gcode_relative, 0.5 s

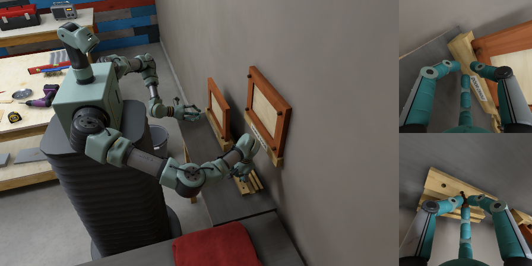R 586 -143 861, -2 24 -97, -16 96 24, 9, tips 0 -13 146, 11 6 146, -11 6 146. L 447 351 850, 93 15 -32, 30 16 94, 19, tips 0 18 147, 16 -9 147, -15 -8 146. Base. Camera 366 -965 1841, 5 76 -65, 99 -11 -5

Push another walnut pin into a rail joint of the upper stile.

T1 G91 G1 X-5.0 Y51.6 Z57.3 A-12.9 B-20.6 C23.3 S0.0
T2 G91 G1 X-6.0 Y-41.4 Z19.6 A-35.0 B21.2 C9.2 S19.3
